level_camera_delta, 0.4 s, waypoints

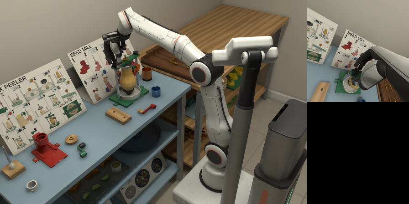R -216 738 1340, -2 100 -1, -55 0 83, 40, tips 21 36 176, 34 97 178, 9 97 178, -14 57 94, -31 55 84. Base. Camera 985, -2 59 80, 100 4 0

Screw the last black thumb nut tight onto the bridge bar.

R500499502500445502501t500500500i500500500m500500500r500500500l500500500 B500500500
